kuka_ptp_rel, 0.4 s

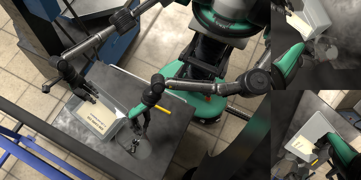R joints 69 33 -15 44 58 -106 88, 627 -338 895, 8 90 -43, -3 -43 -90, 0, tips 16 43 125, 21 53 125, 4 52 125, -12 45 121, -27 50 109. L joints 89 -1 -83 66 41 -72 -21, 635 -91 903, 56 52 -64, -34 85 40, 0, tips 17 -43 123, 21 -55 124, 3 -50 124, -12 -49 121, -28 -52 109. Torso joints 209. Camera 830 8 1826, -33 -21 -92, -48 88 -3

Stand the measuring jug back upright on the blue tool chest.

R: PTP_REL {A1 -4.21, A2 -1.14, A3 -1.69, A4 1.03, A5 -2.64, A6 4.43, A7 -0.30}
L: PTP_REL {A1 -2.81, A2 7.78, A3 1.79, A4 11.19, A5 -1.83, A6 0.85, A7 11.71}
